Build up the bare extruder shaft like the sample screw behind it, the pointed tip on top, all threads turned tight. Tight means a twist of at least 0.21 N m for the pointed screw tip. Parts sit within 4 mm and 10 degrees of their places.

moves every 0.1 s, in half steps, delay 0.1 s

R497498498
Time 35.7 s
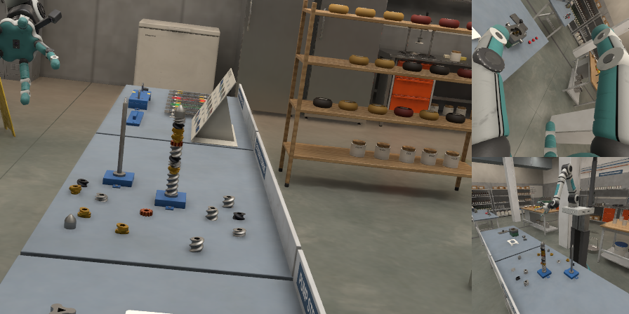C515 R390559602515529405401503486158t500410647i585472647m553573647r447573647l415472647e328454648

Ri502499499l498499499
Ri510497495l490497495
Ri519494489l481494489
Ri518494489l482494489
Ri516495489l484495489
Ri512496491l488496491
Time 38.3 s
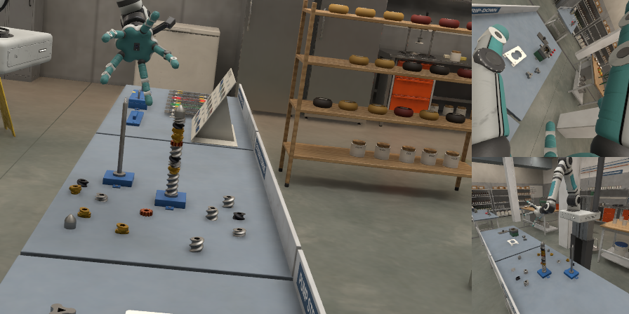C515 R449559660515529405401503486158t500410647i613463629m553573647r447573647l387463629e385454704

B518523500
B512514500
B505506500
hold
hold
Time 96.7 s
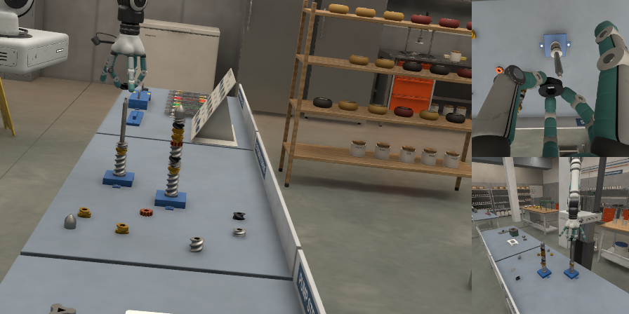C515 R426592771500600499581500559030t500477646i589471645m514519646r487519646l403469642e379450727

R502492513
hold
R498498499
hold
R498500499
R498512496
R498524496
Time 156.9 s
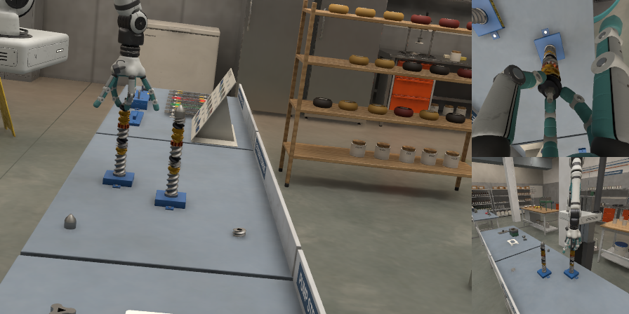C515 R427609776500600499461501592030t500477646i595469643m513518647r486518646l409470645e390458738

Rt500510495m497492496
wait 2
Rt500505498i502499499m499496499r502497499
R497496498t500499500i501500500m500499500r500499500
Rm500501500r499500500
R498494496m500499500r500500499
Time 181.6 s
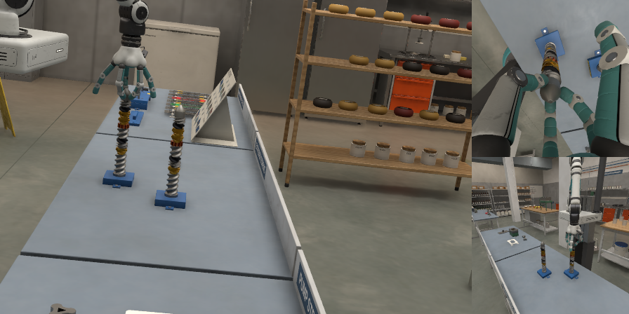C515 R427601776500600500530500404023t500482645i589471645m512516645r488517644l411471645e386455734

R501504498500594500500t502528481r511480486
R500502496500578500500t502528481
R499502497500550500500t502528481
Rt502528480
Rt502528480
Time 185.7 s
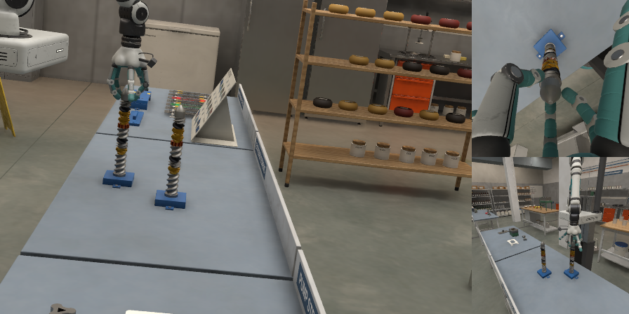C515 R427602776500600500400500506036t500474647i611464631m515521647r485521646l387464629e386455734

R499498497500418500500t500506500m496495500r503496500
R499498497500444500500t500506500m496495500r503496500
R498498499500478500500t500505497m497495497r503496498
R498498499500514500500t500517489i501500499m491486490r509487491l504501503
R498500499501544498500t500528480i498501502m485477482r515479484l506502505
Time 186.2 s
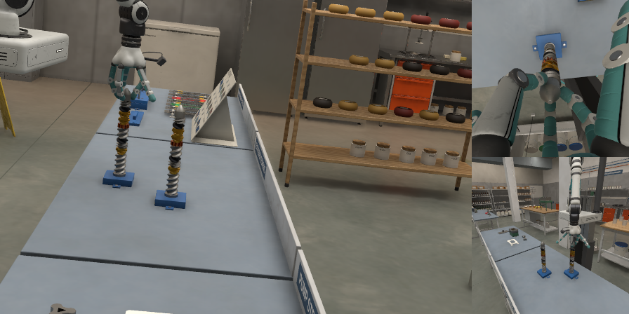C515 R427601776500600499414499449025t500480647i610465632m512517648r487517647l388464629e386455734

R499498497501568498500t500531477i495501504m483476480r517477481l506502505
R499496497500588500500i494501504r516477482l506502505
R498496499500598500500i494502504r515477482l506502505
R498496499501602498500i494502504l506502504
R499496497501604498500i494502504l506502504
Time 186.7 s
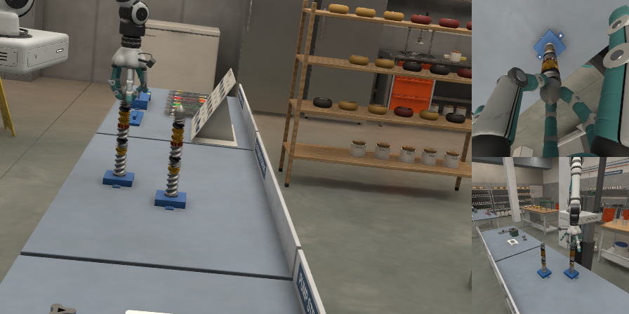C515 R427602776500600499402500520023t500482646i602467638m511516646r489517646l397467637e386455735

R498496499500604500500i493502504l507502504
R498496499500604500500i494502504l507502504
R499496497501604498500
R499496497501604498500i496501502m483476480l505502503
R499496497500604500500t500529479i499501500l504501503
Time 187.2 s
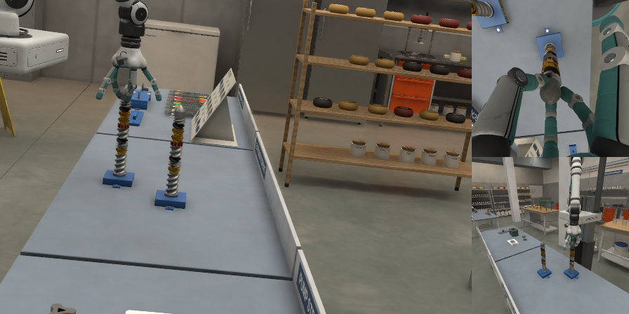C515 R427602776500600500462500593023t500482646i594469643m512516646r489517646l406469642e386455734

R501496498500604500500i499500500l504501503
R501496498500602500500i498501501r514476482l504501502
R499496497500602500500
R499496497500604500500
R499496497498604499500
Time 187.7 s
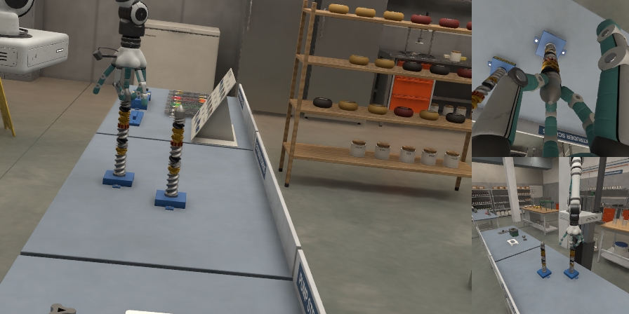C515 R427602776500600500547500588023t500482646i591471645m512516646r489517646l411471645e386455734

R499496497498604499500
R499496497500604500500
R500496496500604500500
R500496496500604500500
R500496496500604500500
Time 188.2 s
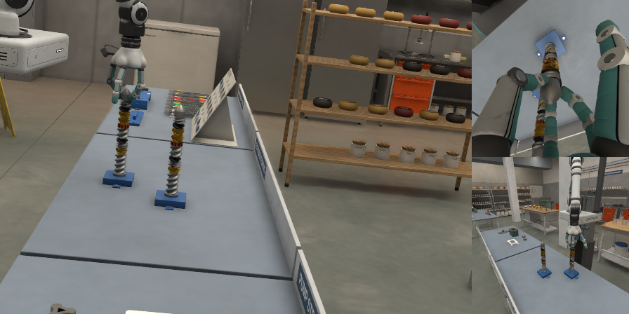C515 R427602776500600500599500510023t500481646i590471645m512515646r489517646l411471645e386455735

R500496496500604500500
R499496497500602500500
R499496497498602499500
R499496495498604499500
R498496496501604498500
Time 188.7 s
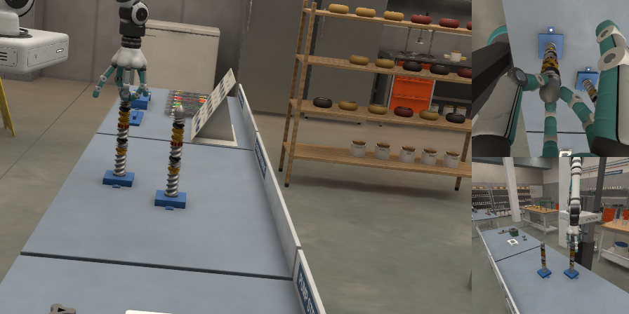C515 R427602776500600500565500424023t500481646i590471645m511515646r489516646l411471645e386455735

R498496496501604498500
R498496496500604500500
R498496496500600500500
R498496496500586500500
R498496496500566500500
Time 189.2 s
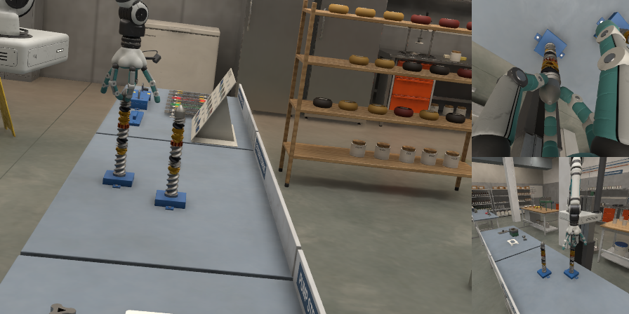C515 R427602776500600500466500406023t500481646i590471645m511515646r488516646l411471645e386455734

R499496497500538500500
hold
hold
Rt500528480i499500500m486477482r513477483
R497496498500494500500t500515492m493488493r507488493
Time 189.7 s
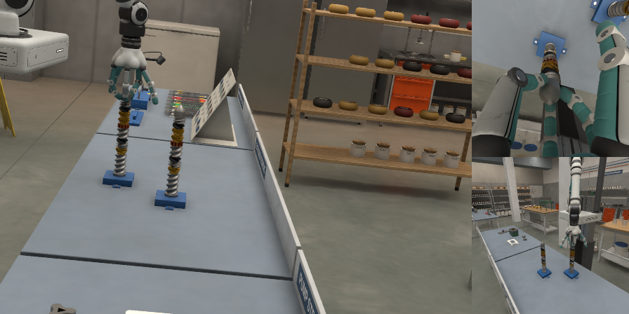C515 R427602776500600500445500417023t500481646i590471645m511516646r488516646l411471645e386455735

R497496498500490500500t500499500i501500500m499500500r501500500
R498496499500490500500i501500500m500501500r500501500
R498498499500486500500
R498498499500466500500t500500499m501500499r500501499
R499498497500442500500t500499499m501500499
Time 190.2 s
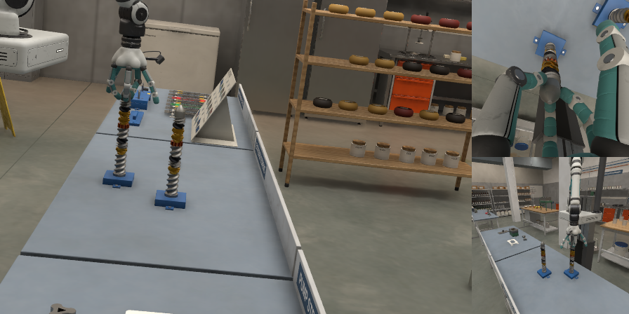C515 R427602776500600500452500412027t500479647i590471645m511518647r487518646l411471645e386455735

R499498497500420500500t500496499i503499498m504503499r498504499l497499499
R498498496500406500500t500495500i512496493m504504500r497505500l487496493
R497498498500400500500i516495490r497504501l484495491
R498498499500398500500t500498501i515495489r499501501l486496491
R498498499500396500500l490497492
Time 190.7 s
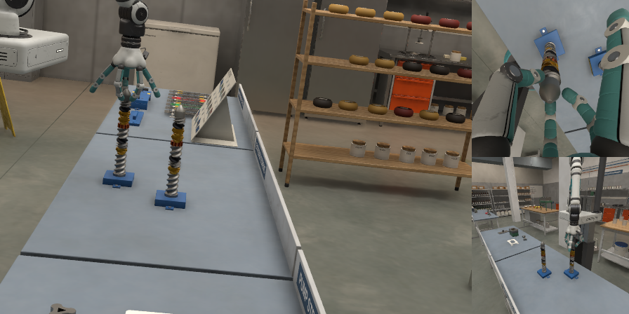C515 R427602776500600500525500403037t500474646i601468639m515521646r484522646l401468640e386455735

R499498497500396500500i507497494
R498498496500398500500i505498496
R498498496500398500500i503499497
R498498499500398500500i501500499
R498498499499398502500i501500499
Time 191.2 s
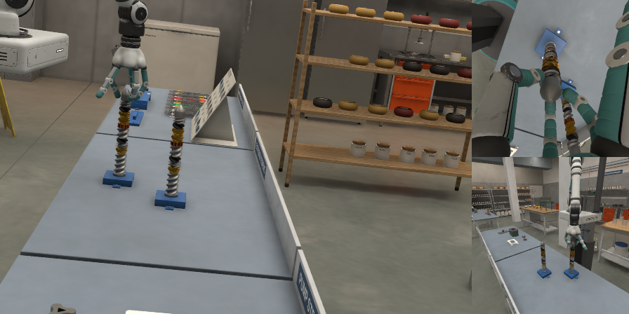C515 R427602775500600500597499475038t500473647i611464631m516522646r484522646l395466636e386455734

R498500499499398502500i504499497
R499500497502398501500
R499498497502396501500i501499498
R499498497500396500500
R498498499500398500500
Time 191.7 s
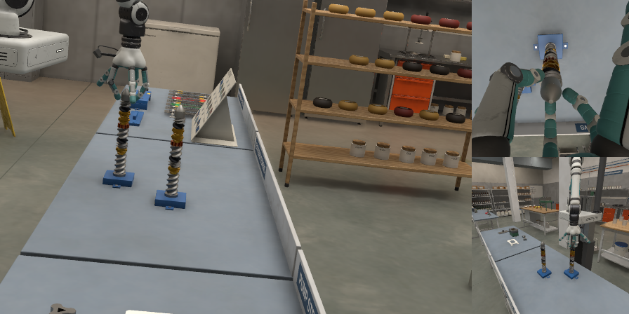C515 R427602776500600500575500566038t500473647i612463629m516522646r484522646l395466636e386455734

R497498498500398500500
R497498498500398500500
R498498499500398500500i500500501
R499498497500398500500
R499498497500398500500
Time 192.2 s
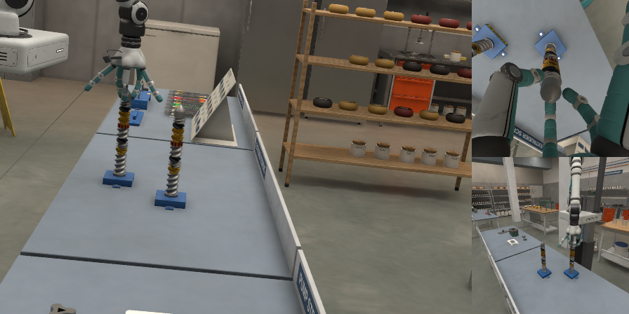C515 R427602776500600500489500599038t500473647i613463629m516522646r484522646l395466636e386455735

R498498499500398500500i500501500
R498498499500396500500
R498498496500396500500
R498498496500398500500i503499497
R498498499500398500500t500501500i502499497l492497493
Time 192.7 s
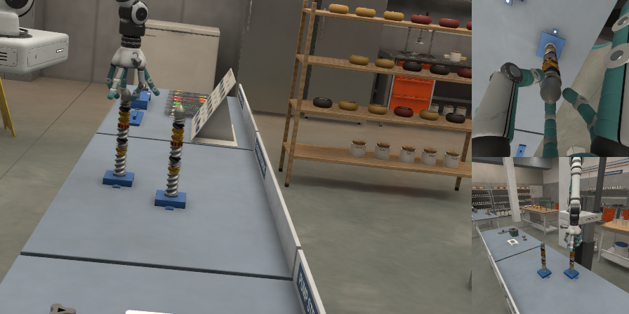C515 R427602776500600499416500555038t500473647i610465632m516522646r484522646l395466636e386455735

R498498499500398500500t500505500m498497500r502497500
R499500497500398500500r503496500
R499500497502408501500t500505500m497496500
R498498499502424501500t500505500m497496500r503496500
R497498498500454500500t500505500m497496500r500499500
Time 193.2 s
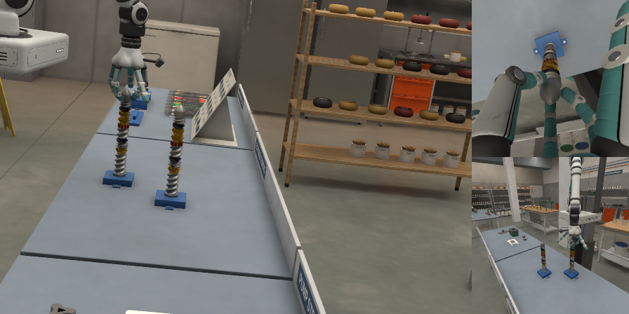C515 R427602776500600500409500459029t500479647i609465633m514519646r486519647l387463629e386455735

R498498496500488500500t500501500m497496500
R498498496500524500500t500509495i503499497m496493496r505493496l501500501
R498498499500552500500t500521486i501500499m490485489r512484489l504501503
R498498499500574500500t500530478i498501502m485479483r517478483l507502506
R498498499500592500500t500531477i496501504m484478482r516477482l506502505
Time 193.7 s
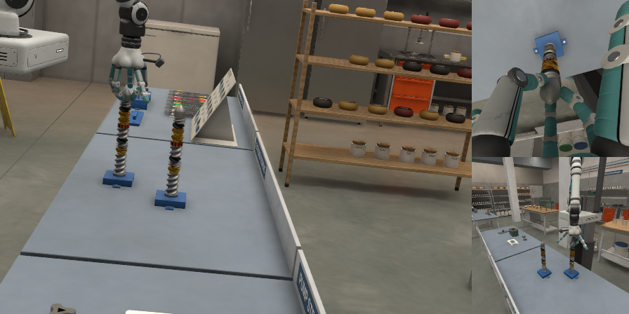C515 R427602776500600500407500464024t500481646i608465634m512516646r488517646l389464630e386455735

R497496498501602498500t500530478i495501504r515476482l506502505
R497496498499604497500i495501503m483478482l506502505
R498496499500604500500i496501503l506502505
R498496499500602500500i496501502l506502504
R498496499500602500500i496502503l503501502
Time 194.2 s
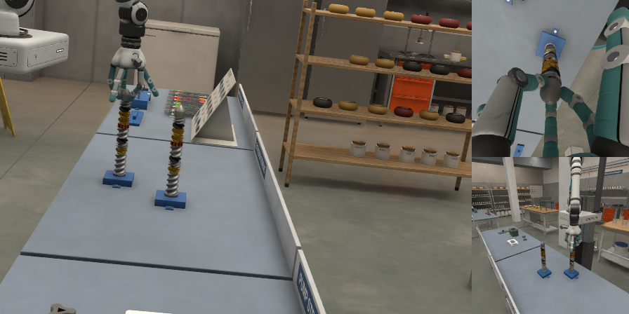C515 R427602776500600500415500553023t500482646i601467639m512516646r489517646l398466638e386455735

R498496499500604500500
R498496499500604500500i496501502r514476483l503501502
R499496497499604497500i499500501
R501496498499604497500
R501496498500604500500i499500500
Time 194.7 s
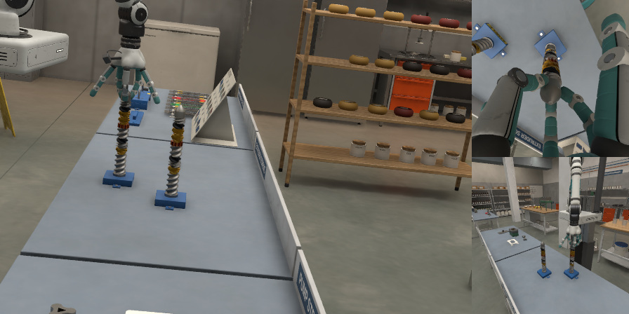C515 R427602776500600500497500600023t500482646i596469642m512516646r489517646l403468642e386455735

R501496498500604500500i502499498
R501496498500604500500
R501496498500604500500
R501496498501604498500
R501496498501602498500
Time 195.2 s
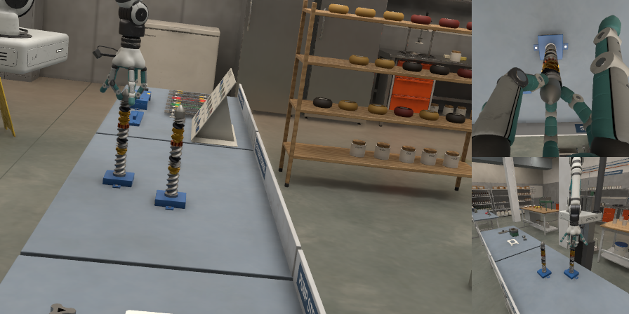C515 R427602776500600499586501550023t500482646i594469644m512516646r489517646l404468642e386455735

R500496496500602500500
R502496497500604500500
R500496496500604500500r513476483
R500496496500604500500
R500496496500604500500
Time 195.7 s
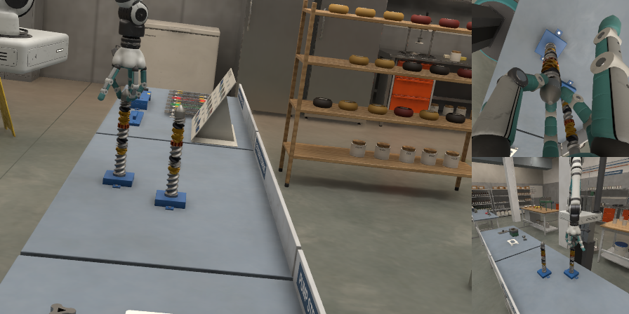C515 R427602776500600500590500457023t500482646i594469644m512516646r489517646l404468642e386455735

R500496496500604500500
R500496496500604500500
R499496495500604500500
R499496495498604499500
R498498496498604499500
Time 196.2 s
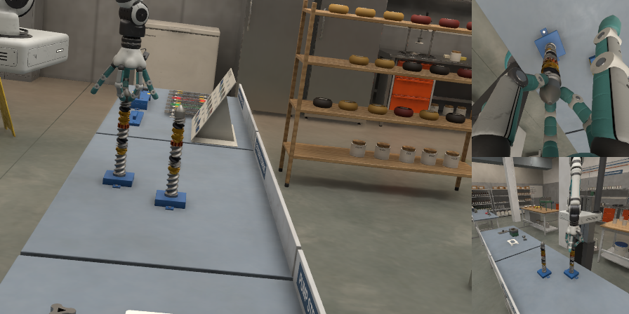C515 R427602776500600500515500401023t500482646i594469644m511516646r488516646l404468642e387455735

R498498496500596500500
R498496496500582500500
R498496496500558500500
R498496496500528500500
hold
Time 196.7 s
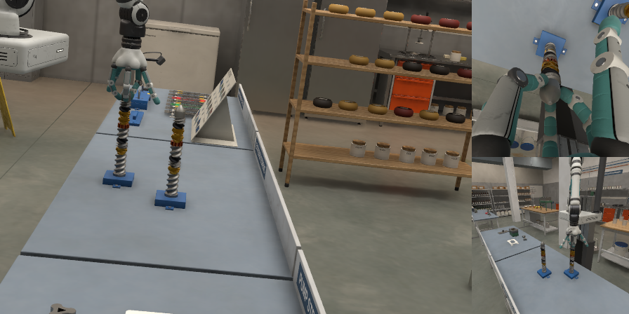C515 R428602776499600500446500416023t500482646i594469644m511516646r488516646l404468642e387455735

hold
R498496496501494498500t500525484i505499497m487482486r511480487
R498496496501490498500t500510495i502500499m495493496r505492496
R497496498500490500500t500499500i499500500m501500500r501500500
R497498498500486500500i498500501m501500500r500501500
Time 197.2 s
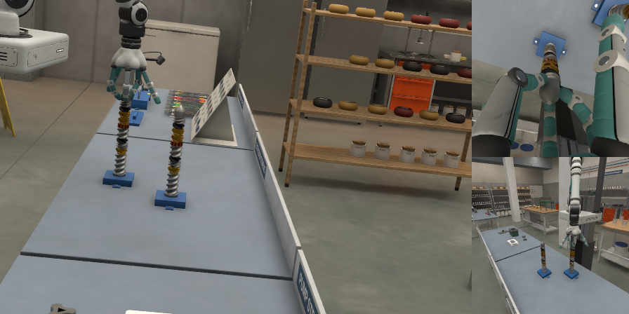C515 R428602776500600500449500414024t500480646i596469642m511516646r487516646l404468642e386455735

R498498499500466500500t500500499m501500500
R498498499500442500500i498501502m501500499r500501499
R498498499500420500500t500498499i502500499m502502499r499503499l497499498
R498498496500406500500t500495500i508498495m503504500r498505500l493498495
R498498496500398500500t500494500i513496490m503504501r497505500l491497493
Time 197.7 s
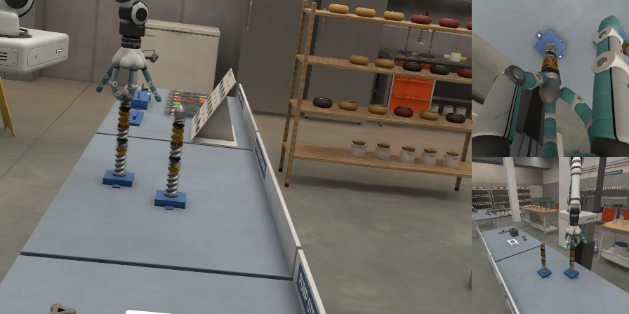C515 R427602776500600500487500401029t500478646i594469644m513518646r486519646l404468642e386455735

R499498497500396500500t500496501i510497492r499502501l490497493
R498498499500398500500i512496490l490497492
R498498499500398500500l492498494
R498498499500398500500i509497492
R499498497500398500500l498499498
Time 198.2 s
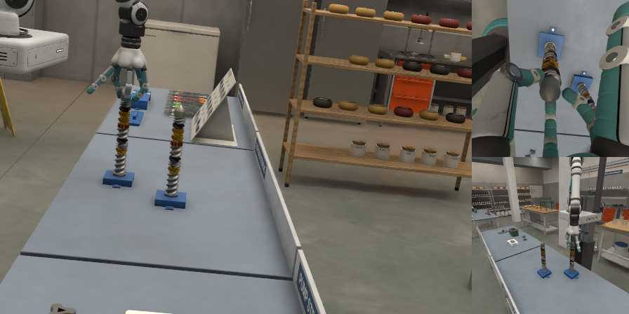C515 R427602776500600500574500433038t500472647i606466635m515522646r484522647l390464632e386455735

R499498497500398500500i505498495l499499498
R499498497500396500500i505498495l498499498
R497498498500396500500l497499497
R497500498500398500500
R498500499499398502500i502500498l498500498
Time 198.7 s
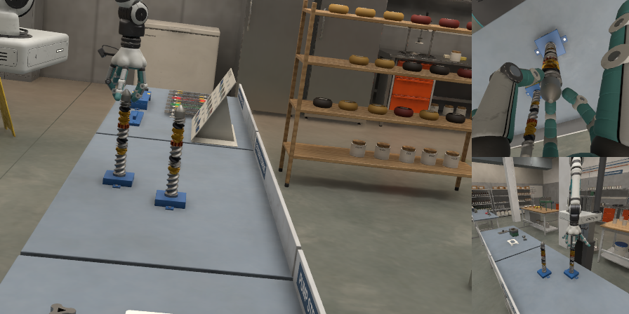C515 R427602776500600500595500533038t500472647i608464633m515522646r484522647l388463630e386455735

R499498497499398502500
R499498497500398500500
R498498499502398501500i503499497
R498498499500398500500l497499497
R499498497500398500500
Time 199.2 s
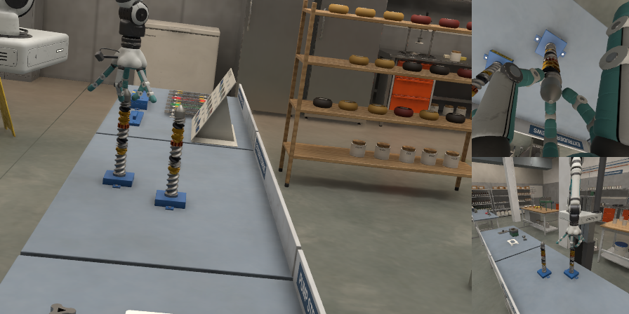C515 R427602776500600500527500596038t500472647i606466635m515522646r484522647l389464631e386455735

R497498498500396500500
R497498498500396500500
R498498499500398500500
R499498497500398500500
R499498497500398500500
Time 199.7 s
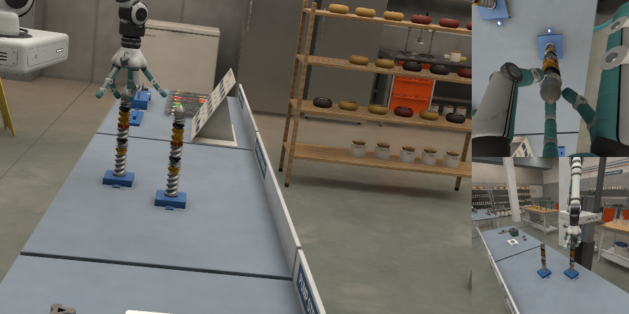C515 R427602776500600499444500583038t500472647i606466635m515522646r484522647l388464630e386455735

R499498497500398500500
R498498499500398500500t500502500i507498494m500499500r500499500l499499499
R497498498500398500500t500505500m498497500r503496500
R497498498500398500500t500506500m497496500
R499498497502408501500t500506500i503499497m497496500r503496500l499500499
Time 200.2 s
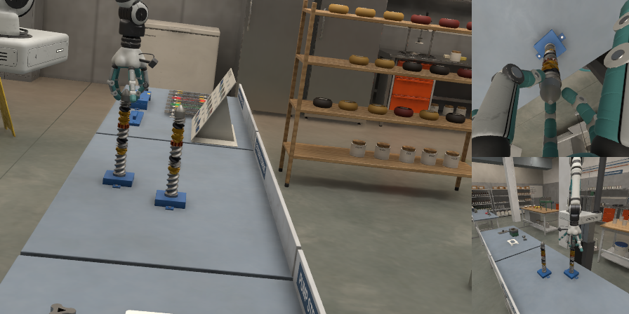C515 R427602776500600499400500501035t500475647i610465632m515521646r485521647l388463630e386455735

R499498497502424501500t500506500m497496500r503495500
R499500497500454500500t500506500m497496500r500499500
R497500498500488500500t500503498m499498499r502497498
R497498498500522500500t500515491i499500500m493489493r510488492l501500500
R497498498500550500500t500527481i497501503m486480485r516480485l503501503
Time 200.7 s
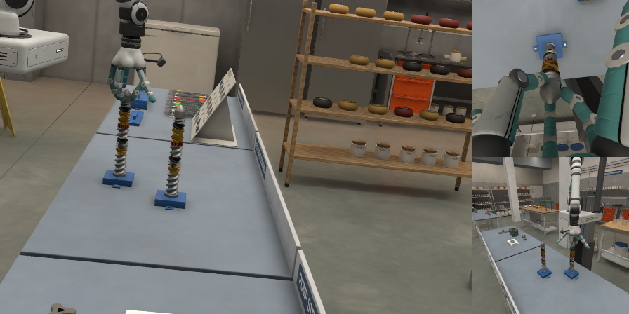C515 R427602776500600500414500448027t500480648i611464631m512518647r486518647l389464631e386455735

R498498499500576500500t500532476i495502505m483477481r518476481l505502505
R499498497500594500500i494502504r516476481l506502504
R498496496500600500500i494502504l506502504
R497496498500602500500t500530478i496501503l504501503
R498496499498604499500
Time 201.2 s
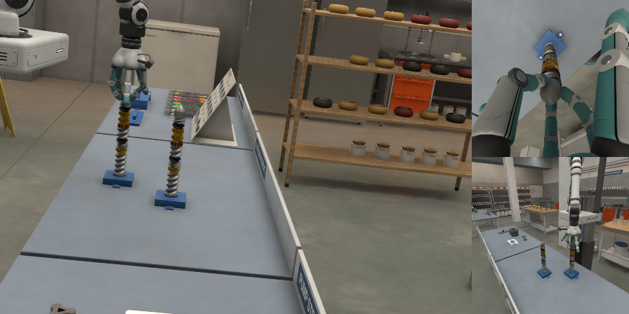C515 R427602776499600500404499526023t500482646i599468641m512516646r489517646l401468640e387455735

R498496499498604499500
R498496499501604498500
R499496497501604498500
R498496499500604500500
R498496499500604500500m482478481r514475482
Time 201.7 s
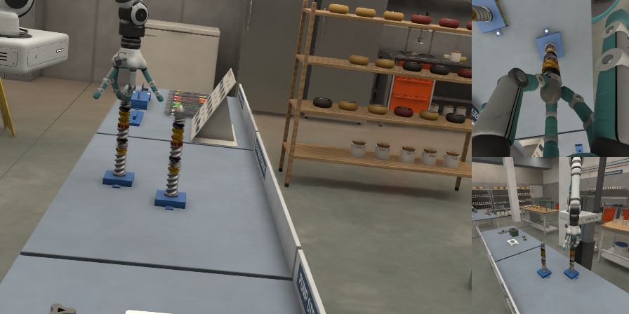C515 R427602776500600500468500595023t500482646i600468640m512516646r490517646l400467640e386455735

R499496497500604500500
R499496497498602499500
R501496498498602499500
R501496498500604500500
R501496498501604498500
